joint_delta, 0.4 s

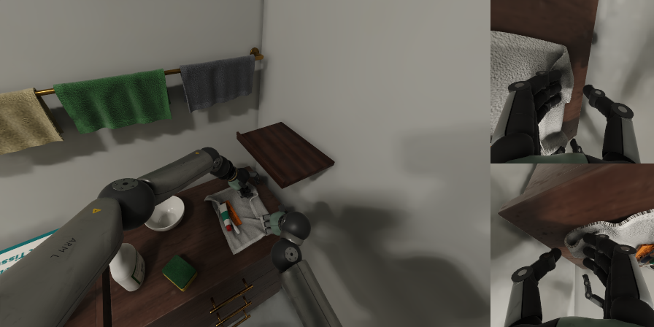R joints -5 0 -19 116 50 -71 -129, 533 -191 40, 58 -4 -81, -5 100 -8, 34, tips 0 -27 145, 23 25 147, 0 25 147, -23 25 147. L joints 74 -4 -102 34 -37 17 -115, 712 -124 44, 22 -57 -79, 27 -74 61, 33, tips 0 27 145, 23 -25 146, 0 -25 146, -23 -25 146. Torso joints 773. Base. Head -8 42. Camera 138 -12 706, 73 -10 -67, -14 -99 0

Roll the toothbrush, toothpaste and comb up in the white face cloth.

R521536463510554474497499t500500500i500500501m500500500r500500500 L511516510532490487507501t500501500i500500500m500500500r500500500
